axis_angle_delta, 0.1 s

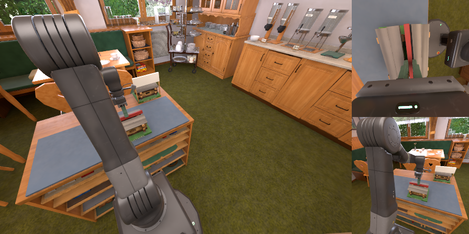R 495 -75 917, -21 1 -98, -98 2 21, 11. Base. Camera -99 -44 1402, 61 -38 -70, -53 -85 0

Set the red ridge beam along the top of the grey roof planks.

position: 0.1 0.0 -0.4; gripper: 0.7
base: 0.0 0.0 0.0
